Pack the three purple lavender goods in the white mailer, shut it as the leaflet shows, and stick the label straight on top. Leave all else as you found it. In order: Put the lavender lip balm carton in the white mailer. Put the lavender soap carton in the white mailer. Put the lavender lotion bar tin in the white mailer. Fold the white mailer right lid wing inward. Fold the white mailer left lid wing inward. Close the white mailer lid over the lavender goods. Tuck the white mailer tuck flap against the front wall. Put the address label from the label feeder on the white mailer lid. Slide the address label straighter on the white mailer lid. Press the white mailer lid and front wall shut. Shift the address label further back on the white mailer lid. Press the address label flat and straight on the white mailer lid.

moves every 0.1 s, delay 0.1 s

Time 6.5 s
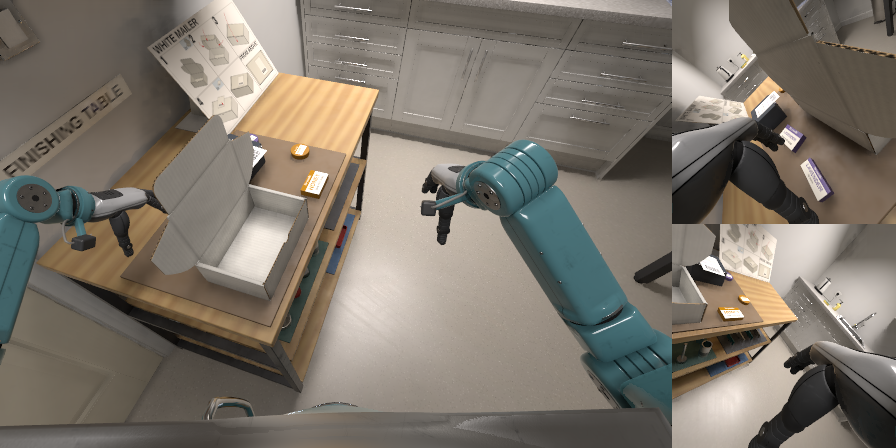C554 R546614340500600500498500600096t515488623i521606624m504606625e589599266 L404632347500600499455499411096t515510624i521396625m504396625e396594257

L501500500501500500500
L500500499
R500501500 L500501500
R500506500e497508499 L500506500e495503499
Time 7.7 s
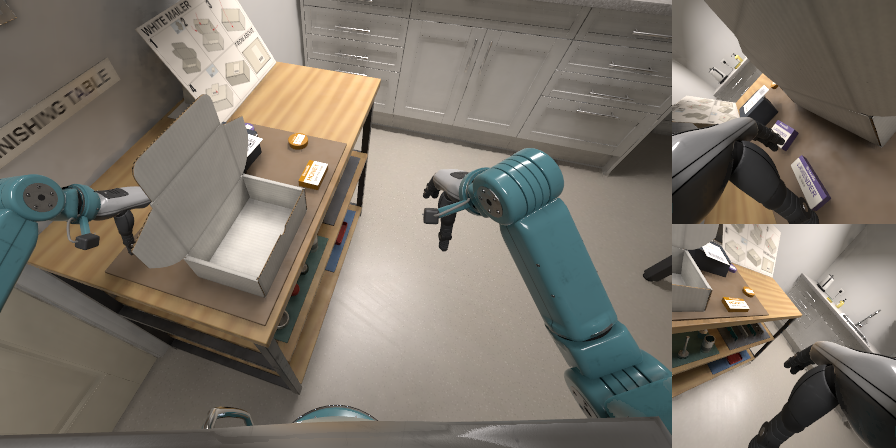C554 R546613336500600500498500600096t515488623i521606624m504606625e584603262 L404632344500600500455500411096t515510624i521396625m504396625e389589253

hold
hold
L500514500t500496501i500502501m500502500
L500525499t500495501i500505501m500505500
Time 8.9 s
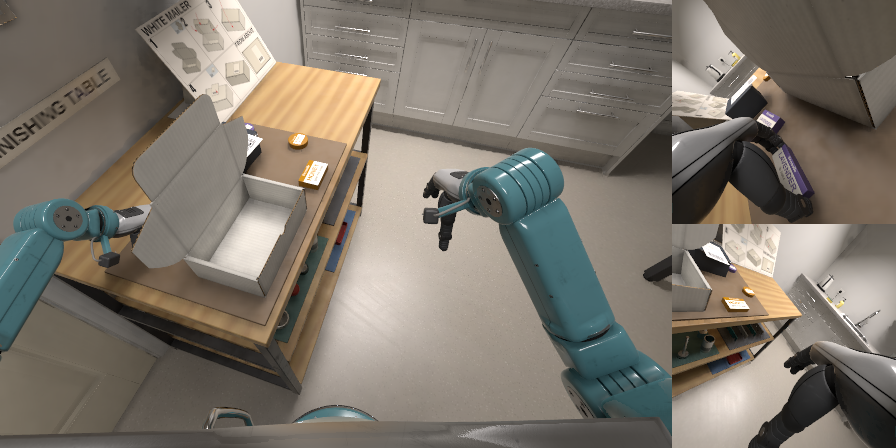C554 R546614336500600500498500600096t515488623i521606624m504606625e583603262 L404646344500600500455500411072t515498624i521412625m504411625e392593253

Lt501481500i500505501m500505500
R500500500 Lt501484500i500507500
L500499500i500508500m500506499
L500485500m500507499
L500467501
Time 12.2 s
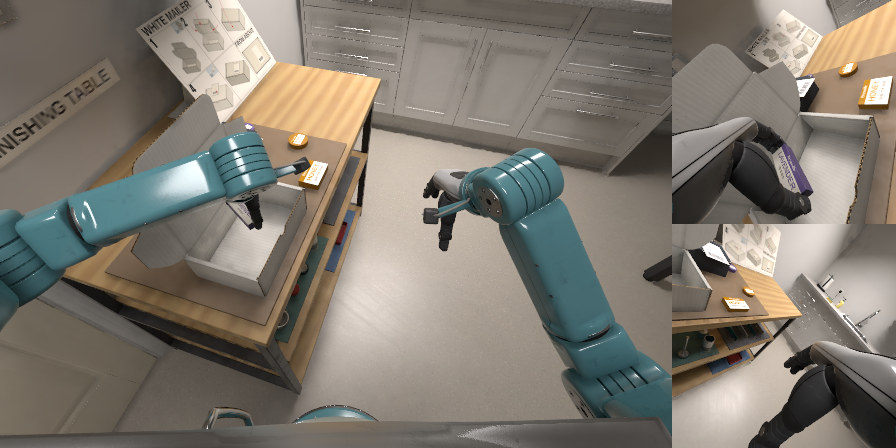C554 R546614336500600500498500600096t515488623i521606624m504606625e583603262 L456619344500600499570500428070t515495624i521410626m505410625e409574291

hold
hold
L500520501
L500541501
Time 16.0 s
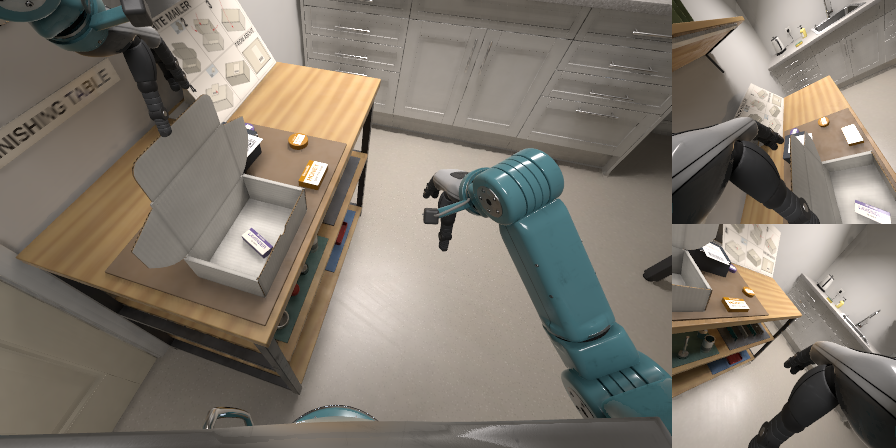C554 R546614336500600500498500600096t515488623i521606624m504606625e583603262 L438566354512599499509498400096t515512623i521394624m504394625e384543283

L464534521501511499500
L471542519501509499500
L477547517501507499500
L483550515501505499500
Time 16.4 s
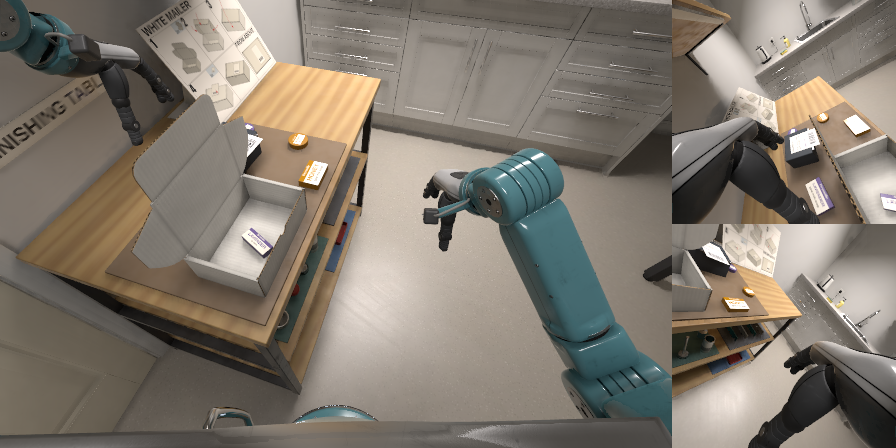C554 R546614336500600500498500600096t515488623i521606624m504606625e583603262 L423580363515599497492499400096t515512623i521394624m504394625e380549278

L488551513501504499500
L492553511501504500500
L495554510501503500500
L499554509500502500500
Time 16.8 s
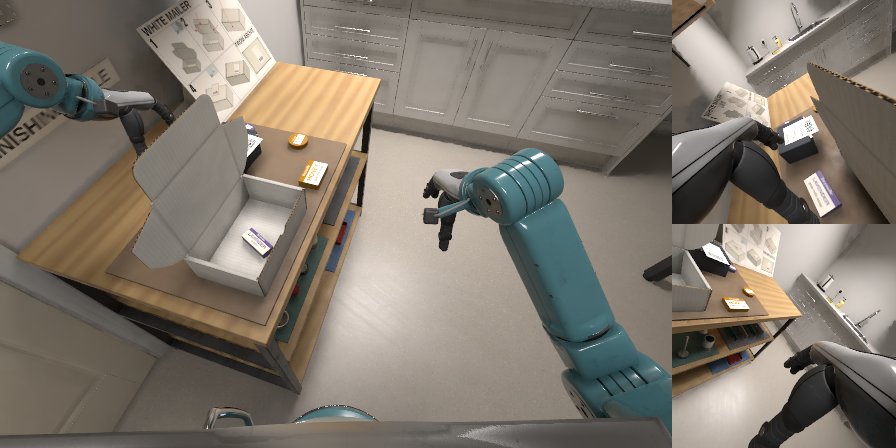C554 R546614336500600500498500600096t515488623i521606624m504606625e583603262 L417601369516599497485499401096t515512623i521394624m504394625e383557278

L502553508500501500500
L505553507501501500500
L505550506
L503532503
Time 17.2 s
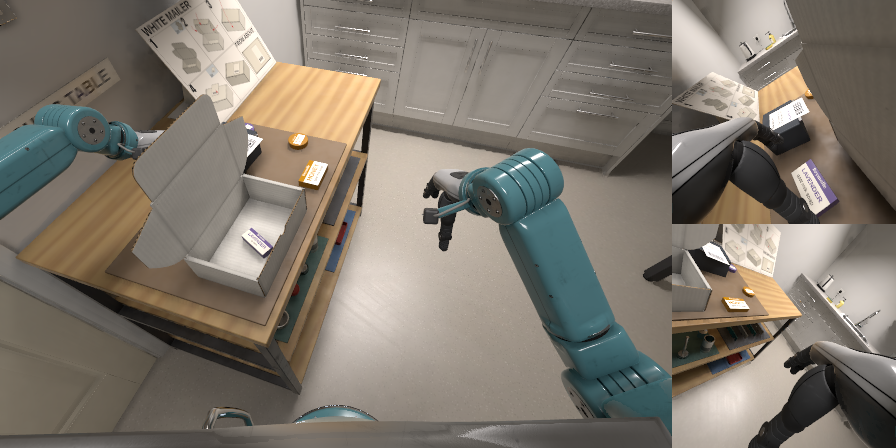C554 R546614336500600500498500600096t515488623i521606624m504606625e583603262 L417624373516599497483500402096t515512623i521394624m504394625e390566281

L502512501
hold
hold
L499512500t500498501i500504501m500503500
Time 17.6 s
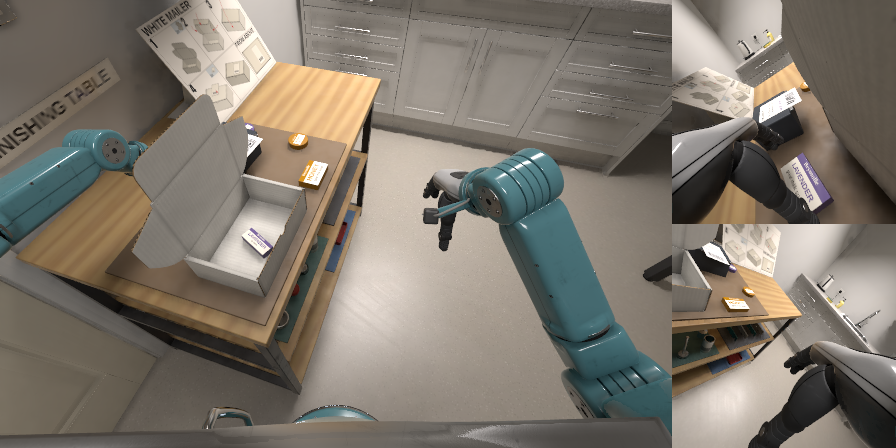C554 R546614336500600500498500600096t515488623i521606624m504606625e583603262 L418633374516599497482500402096t515512623i521394624m504394625e393570282

L499524500i500505502m500501501e509506504
L500528500t500493502i500508502m500503500e511508505
L500524500t500497501i500504500m500505500
L500519500t500493501i500507500m500510500
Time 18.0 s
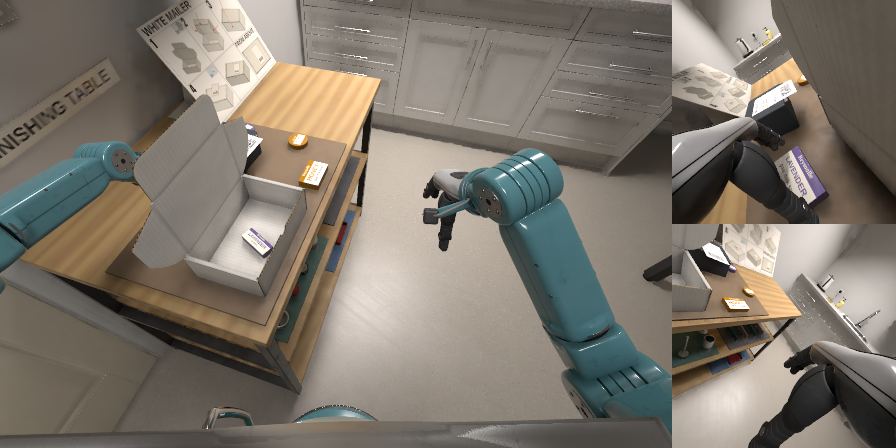C554 R546614336500600500498500600096t515488623i521606624m504606625e583603262 L418642374516599497482500402094t515508624i521401626m504396625e398573284

L500512501t500489500i500509499m500512500
L500506500i500511500m500512500
Li500497500m500505500
Lt500499500i500502500m500501500
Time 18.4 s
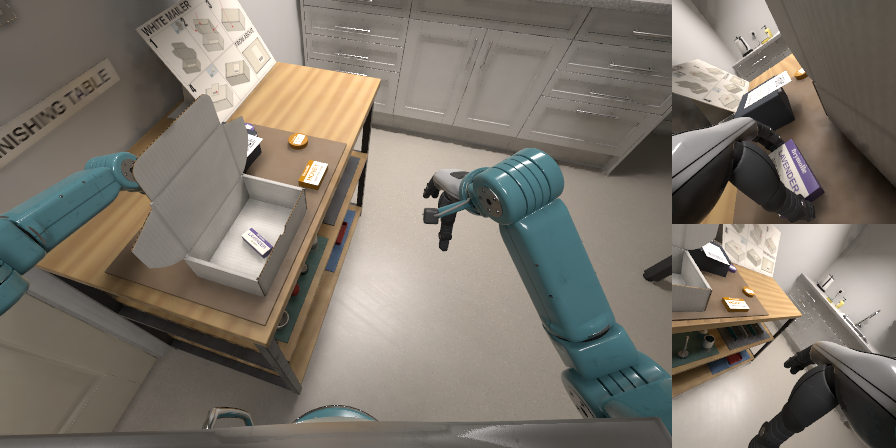C554 R546614336500600500498500600096t515488623i521606624m504606625e583603262 L418646374516599498483501402079t515501625i521408625m504406625e400575284

Lt500493501i500507500m500502500
Lt500487501i500512500m500505500
Lt501483501i500511501m500506500
L500499499t501483501
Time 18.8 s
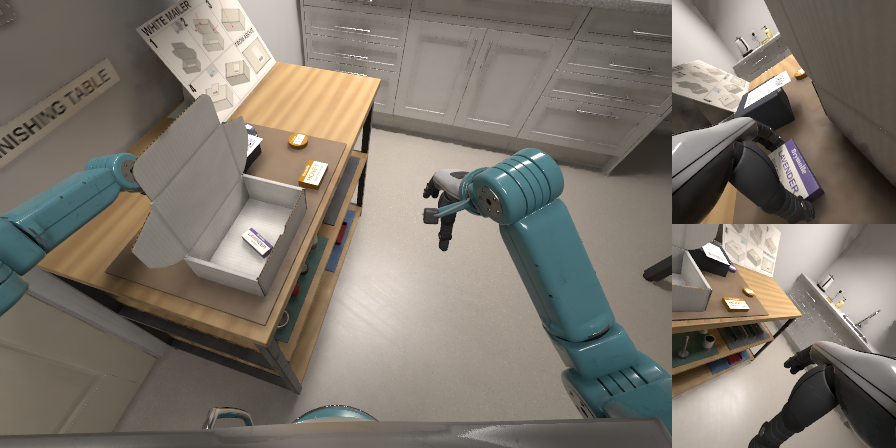C554 R546614336500600500498500600096t515488623i521606624m504606625e583603262 L418646374516599498483501402078t515501624i521408625m504407625e399575284

L500484499t501483501i499512501m500507500
L499467501i499512500
L499452503
L499445504
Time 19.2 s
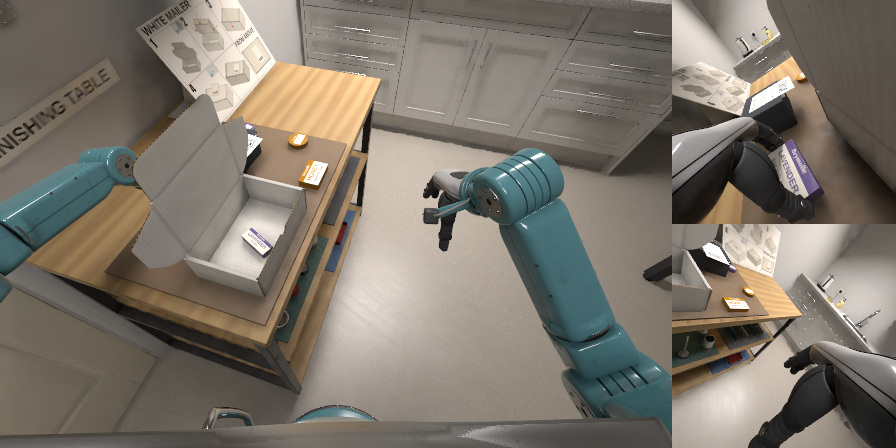C554 R546614336500600500498500600096t515488623i521606624m504606625e583603262 L418639374516599497483500402077t515500625i521408626m504408625e396572283

L499443505
L499443505499499500500
L502444504e491474503
L504444504500498500500
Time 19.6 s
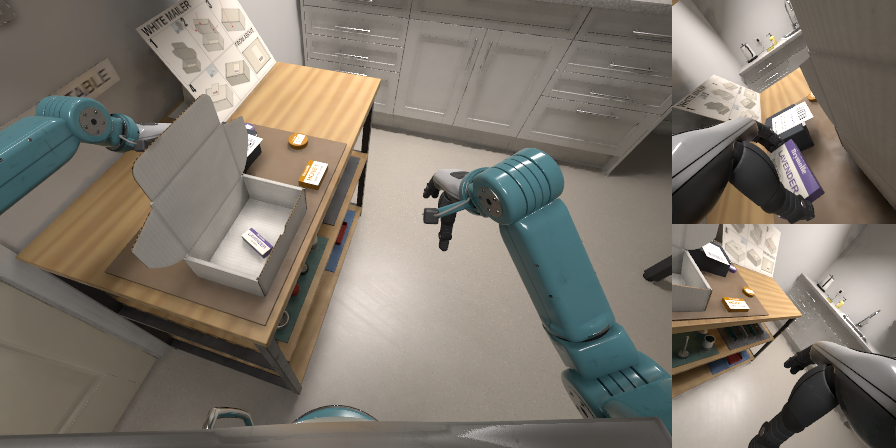C554 R546614336500600500498500600096t515488623i521606624m504606625e583603262 L418613376515599497484500401077t515500625i521409625m504408625e389560283

L508445504500498500500
L510445504500497500500
L515446504500496499500
L519447504500496499500
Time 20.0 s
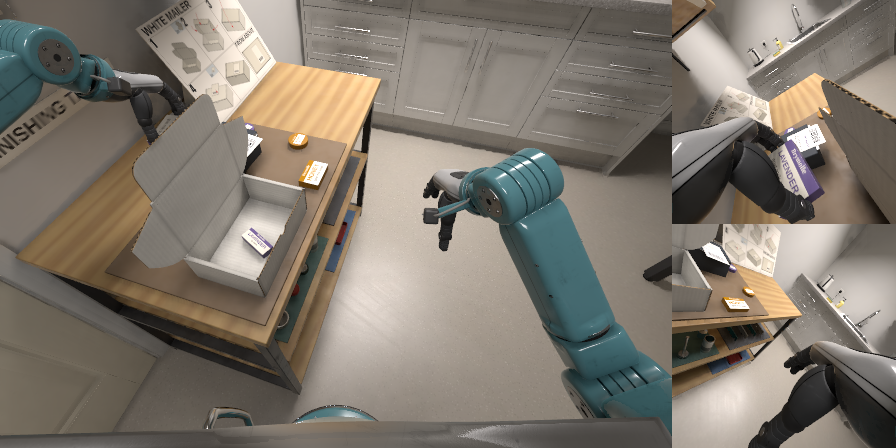C554 R546614336500600500498500600096t515488623i521606624m504606625e583603262 L421590377516599498487500401077t515500625i521409625m504408625e389551286

L525450503500494500500
L532455501500493500500
L539464499500490500500e516480516
L545474497500488500500
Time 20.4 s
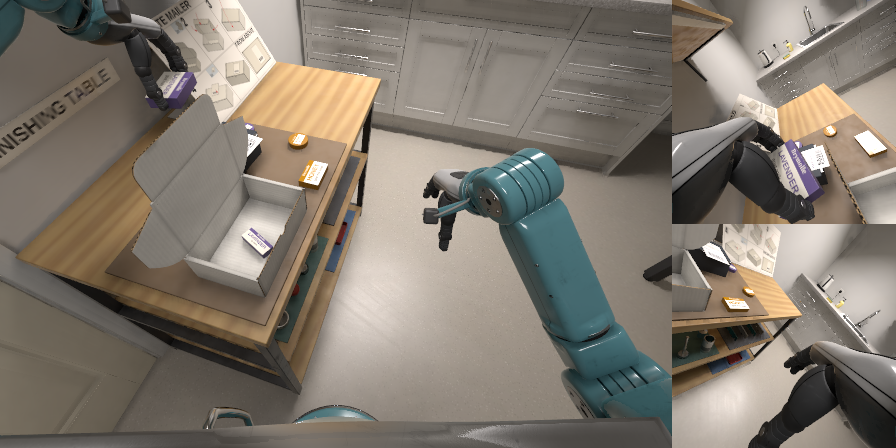C554 R546614336500600500498500600096t515488623i521606624m504606625e583603262 L433570378516599500497500400077t515500625i521409625m504408625e394543292

L549492493500485500500
L549510490499483500500
L543527487500482500500
L536538485500481500500
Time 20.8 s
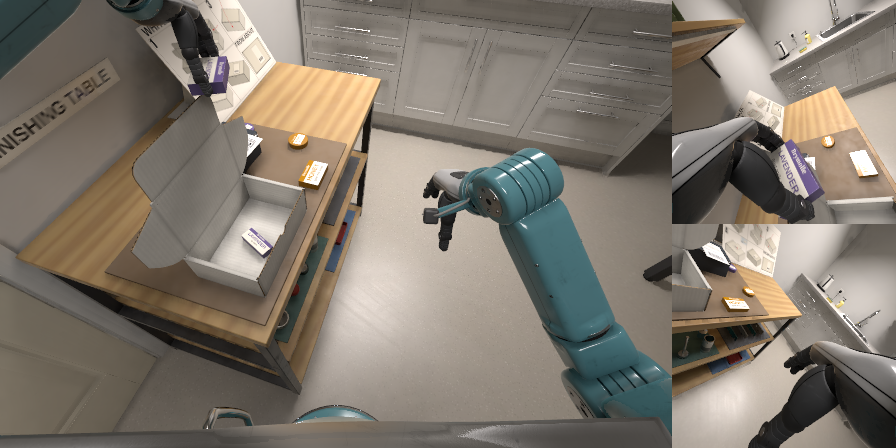C554 R546614336500600500498500600096t515488623i521606624m504606625e583603262 L453569375516599503520500402077t515500625i521409625m504408625e403544298

L527545484500481500500
L519549484500482500500e514522503
L511552483500483500500
L506553483500484500500
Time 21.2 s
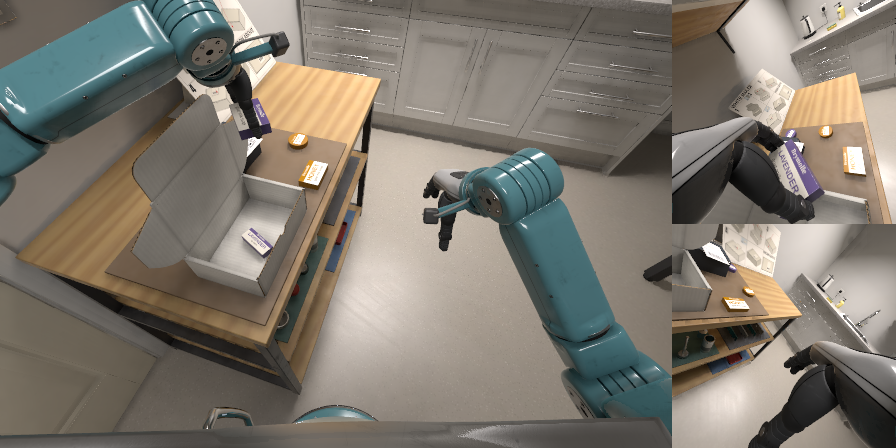C554 R546614336500600500498500600096t515488623i521606624m504606625e583603262 L463585369514599507542500409077t515500625i521409625m504408625e408551300

L500553483500484500500
L496553483499485500500
L492552482499485500500e503525491
L491548484500486500500e502522491
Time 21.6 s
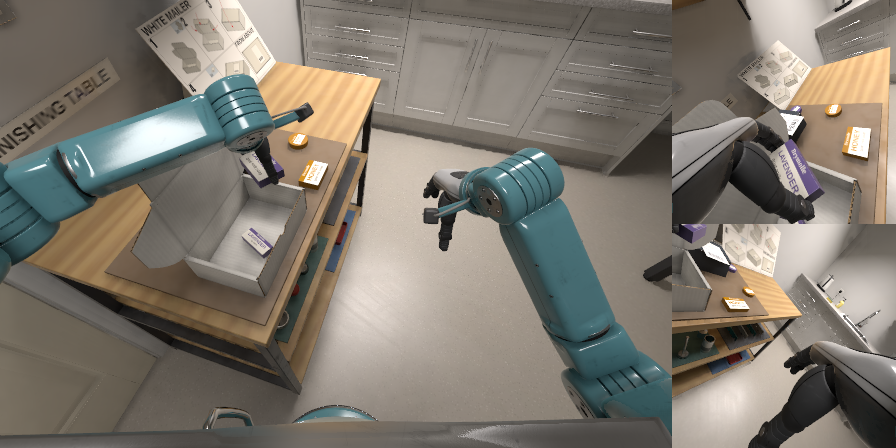C554 R546613336500600500498500600096t515488623i521606624m504606625e583603262 L463608362512599510562500422077t515500625i521409625m504408625e411563297

L494530490e501514494
L498511496500497500500
hold
hold
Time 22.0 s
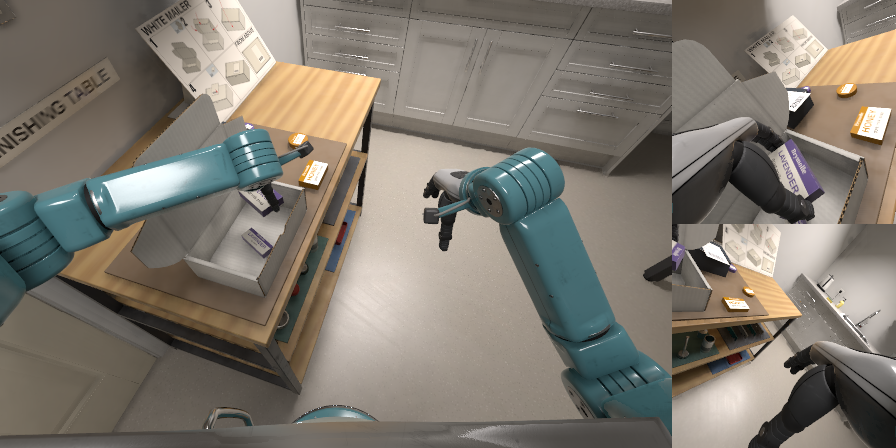C554 R546613336500600500498500600096t515488623i521606624m504606625e583603262 L461621358511599511572500431077t515500625i521409625m504408625e412569295

L500520500
L500541500
L500550500
L499545500e510516494
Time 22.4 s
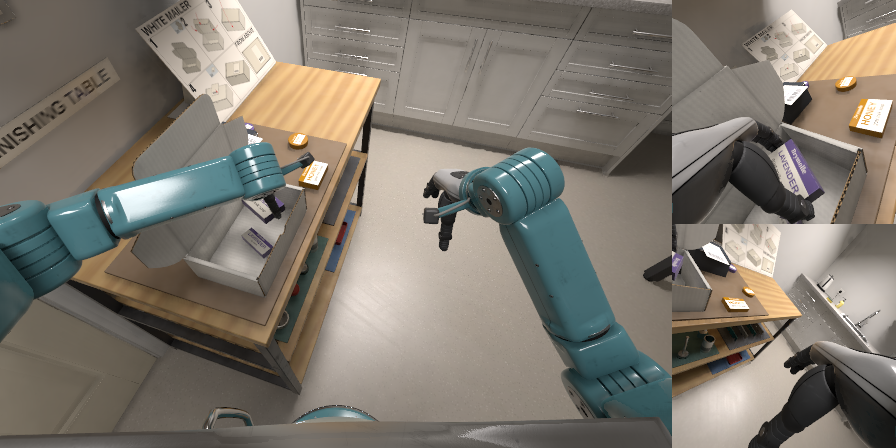C554 R546613336500600500498500600096t515488623i521606624m504606625e583603262 L461630357511599511572500431077t515500625i521409625m504408625e414573293

L500533500e508510496
L500520500t501487501i500508501m500504500e505506497
L500509500t500496500i500503500m500501500
Lt500501500i500499500m500499500
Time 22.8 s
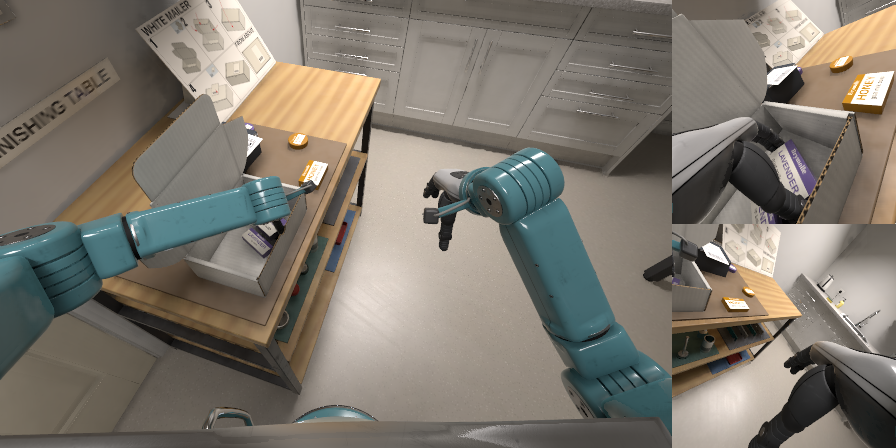C554 R546613336500600500498500600096t515488623i521606624m504606625e583603262 L461644358511599511572500431077t515500625i521408625m504408625e417578291

Lt500501500i500499500
Lt500501500i500498500m500498500
Lt500501500i500498500m500497500
Lt500505500i500493500m500492500
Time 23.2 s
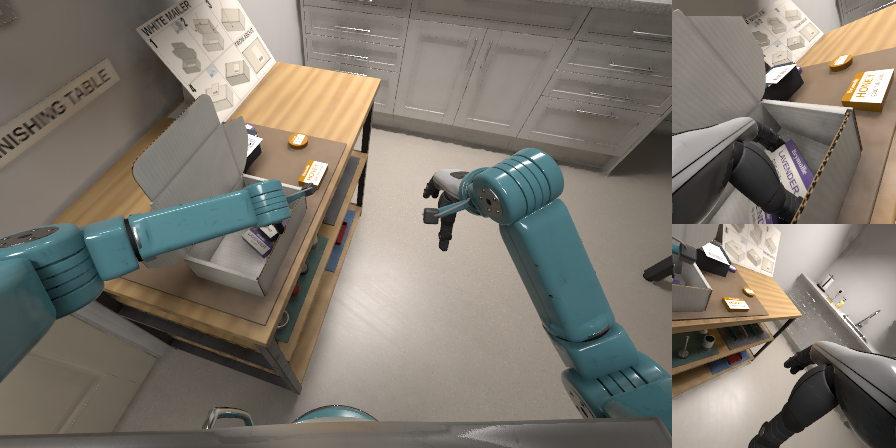C554 R546614336500600500498500600096t515488623i521606624m504606625e583603262 L461645358511599511572500431082t515503624i521406625m504407625e417579291

Lt500507499i500493500m500490500
Lt500504500i500495500m500490500
Lt500500501m500493500
hold
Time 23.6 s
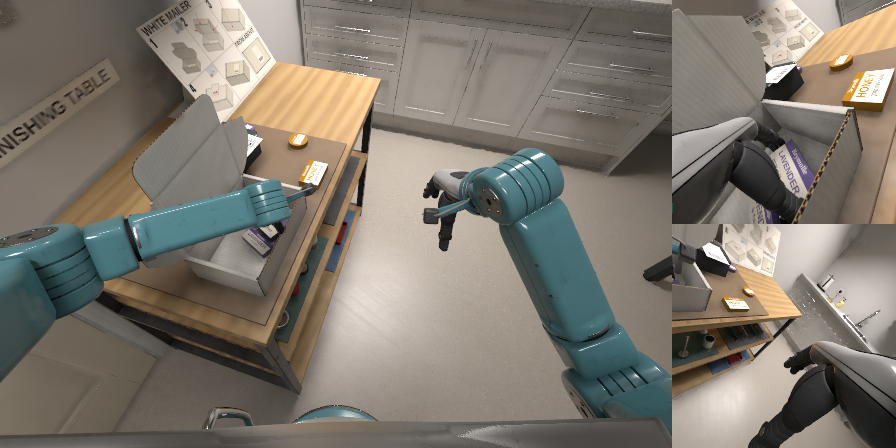C554 R546614336500600500498500600096t515488623i521606624m504606625e583603262 L460645358511599511572500431096t515509624i521399625m504397625e417579291

hold
Lm499500500
Lm500501500
Lm500502500
R502501502500501500500t500502501i500498501m500497500 L500497500
R515504516500505501500t500508501i500492501m500492500 L500479500m500503500
R530508530501510503500t500504501i500495501m500499500 L500458500t500498500i500503500m500503500
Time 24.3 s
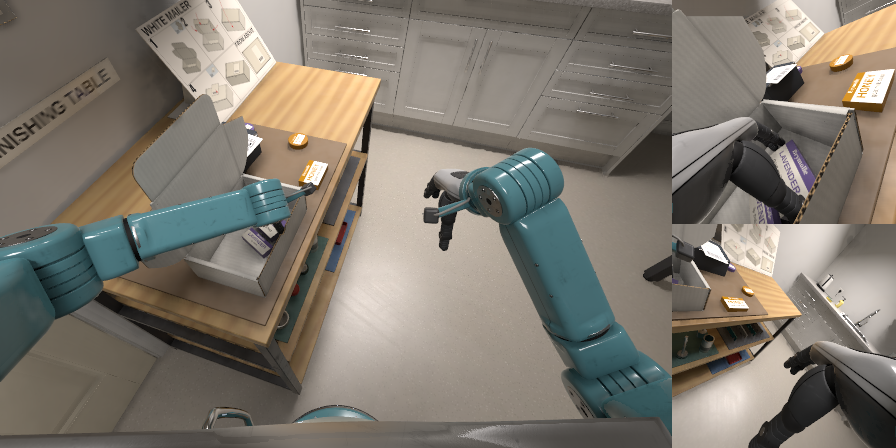C554 R548614339500600500501500600096t515491624i521602625m504603625e584603263 L460642358511599511572500431095t515508624i521399625m504397625e416577292

R537511537501513504500t500516503i500490502m500494500 L501449499500502500500t500492500i500509500m500508500e486479507
R538511538501513504500t500504500i500497500 L501451495500504501500t500489500i500512500m500512500e485478506
R538510539502513503500i500497500 L500466488499509502500t500490500i500511500m500512500
R538510539502513503500t500501500 L501481481498515502500t500491500i500504500m500511500
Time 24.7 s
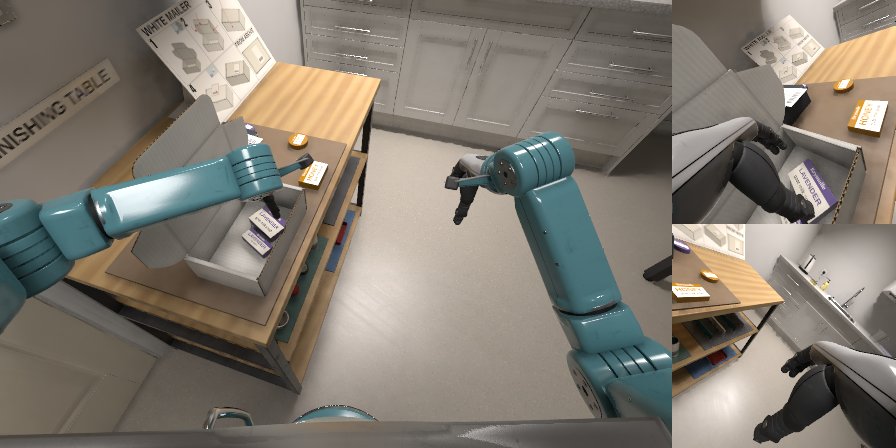C554 R564619355494600501520500598081t515500625i521595626m504597625e585600267 L461623355511599511567501426072t515497625i521411626m504409625e410570293

R537511538502513503500t500516501i500490501m500493500 L501490477498518503500t500496500i500504500m500505500
R537511538502513503500t500502500i500499500m500499500 L501491476499518503500t500496500i500503500m500504500
R538510538502513503500t500507500i500496500m500497500 L501492476499518503500t500499500i500501500m500501500
R538510539502513503500t500490499i500506499m500502500 L501491477499518503500t500493500i500504500m500503500
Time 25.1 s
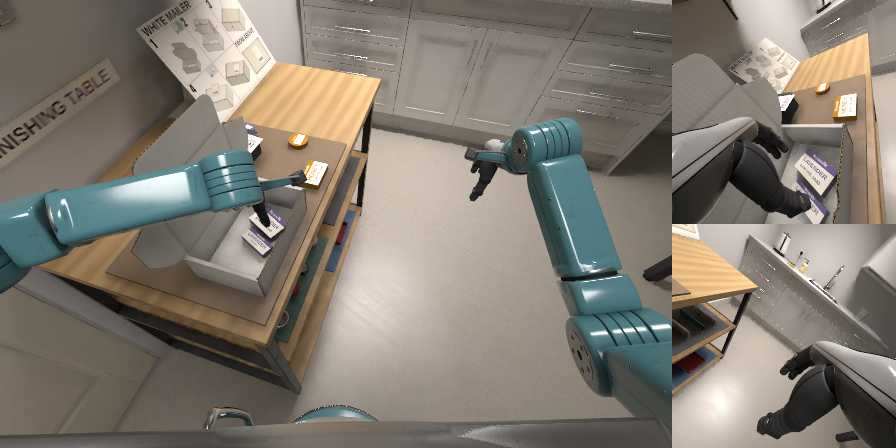C554 R578623369490599504535500594071t515507626i521591626m504594625e585596274 L461619346509599507549502413062t515492625i521415626m504415625e403568291

R537510539502513503500t500492499 L501491477498518503500t500501500i500501500m500501500
R535510536502512503500 L502492476498518503500t500495500i500505500m500503500e483489493
R522506523501508501500 L502492476498517503500t500502500i500499500m500499500
L502491477499517502500m500499500
